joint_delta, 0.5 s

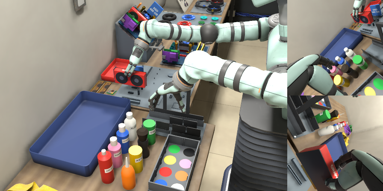R joints 98 9 -34 43 88 -78 -33, 679 118 153, 43 0 -90, 0 100 0, 22, tips 13 22 104, 17 56 105, 4 57 105. L joints 70 129 -46 123 -90 66 -172, 424 408 233, -6 0 -100, -100 -1 6, 81, tips 13 10 103, 18 -89 104, 3 -90 105. Torso joints 158. Base. Camera 216 1151 841, 30 -76 -58, -94 -34 -4

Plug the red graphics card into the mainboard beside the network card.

R419658536753594352624485t501514496i500490497m500495499 L500501499500501499499500 B500500500
